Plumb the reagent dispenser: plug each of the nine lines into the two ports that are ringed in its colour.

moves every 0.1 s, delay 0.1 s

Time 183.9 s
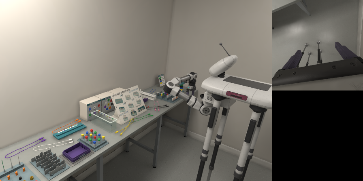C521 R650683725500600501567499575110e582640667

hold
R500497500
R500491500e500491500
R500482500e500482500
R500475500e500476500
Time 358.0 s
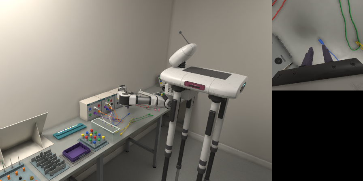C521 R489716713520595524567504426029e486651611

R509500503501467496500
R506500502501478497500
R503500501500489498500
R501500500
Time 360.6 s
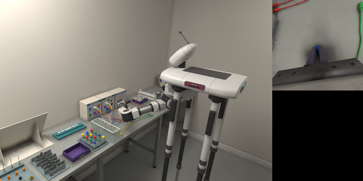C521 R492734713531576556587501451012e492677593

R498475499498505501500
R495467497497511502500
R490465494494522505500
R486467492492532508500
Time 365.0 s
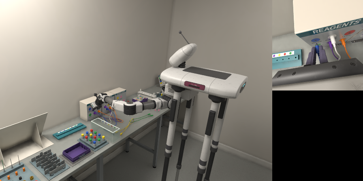C521 R406705666449576539561500580012e496654577

hold
hold
R499500500
R497499501
R496498503
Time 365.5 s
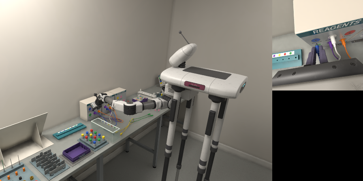C521 R405705666449576539561500580012e496654577

R496499504
R496500504
R496500503
R496500503
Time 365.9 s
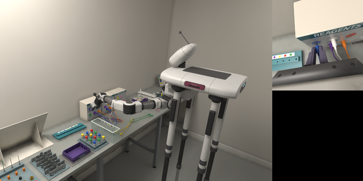C521 R404704667449576539561500580012e495654579

R496500503
R495500504
R494500505
R493500505
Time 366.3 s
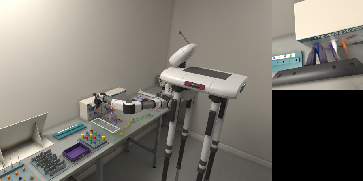C521 R403704668449577539561500580012e494654581

R493500506500500501500
R492501507
R492501507
R493500506
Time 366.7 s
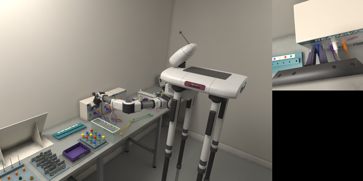C521 R402704668450578538561500579012e494654582

hold
hold
R497500503
R500500500502500502514e502505494
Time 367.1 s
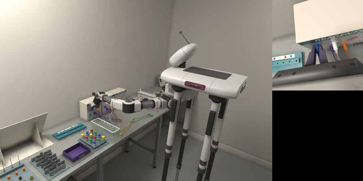C521 R402704668450578538561500580012e494654582

R501500499
hold
hold
hold
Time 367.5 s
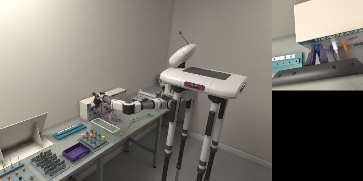C521 R402704668449576539561500579026e494655581

hold
hold
hold
R503496497500500500503
R507491494
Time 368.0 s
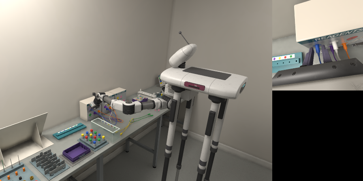C521 R402704668449576539561500579026e495655580

R514482493
R520475495
R525468508499499499500
R528464522499499498500
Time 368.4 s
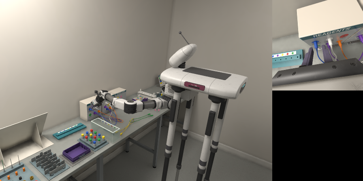C521 R410694667449577539560500580029e497648576

R530461537499499497500
R531460544498499496500
R532460549498499496500
R533462550499498497500
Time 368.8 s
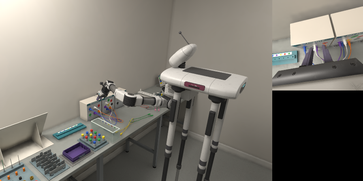C521 R422678685452580537559498581029e494636586

R534471551499498497500
R535480554499499496500
R537490557499499496500
R538496558499499497500
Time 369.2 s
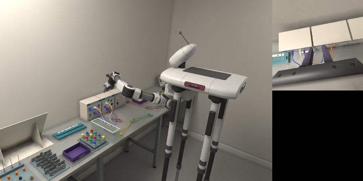C521 R436669708456582535557496582029e491628603

R539500559498499497500
R539501559498498497500
R540500560499498497500
R539500559499499497500
